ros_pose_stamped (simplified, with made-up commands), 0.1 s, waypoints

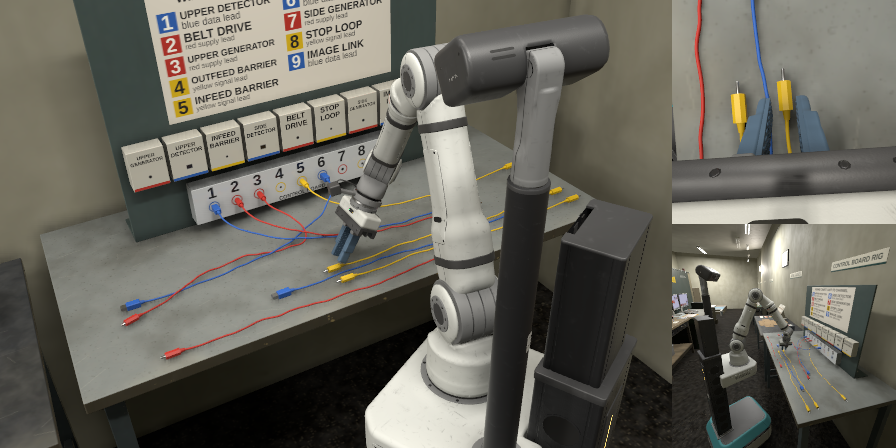R 438 -128 41, 23 45 -86, 88 -47 0, 21. Base. Camera -336 871 936, 52 -66 -54, -81 -59 -6
pose: {position: {x: 0.4382, y: -0.1282, z: 0.0409}, orientation: {x: -0.827, y: -0.498, z: -0.223, w: 0.135}}
gripper: {position: 0.0209}
base: {forward: 0.0000, left: 0.0000, turn_left: 0.000}

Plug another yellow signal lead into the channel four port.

pose: {position: {x: 0.4424, y: -0.1203, z: 0.0249}, orientation: {x: -0.826, y: -0.499, z: -0.223, w: 0.135}}
base: {forward: -0.0001, left: 0.0000, turn_left: 0.000}
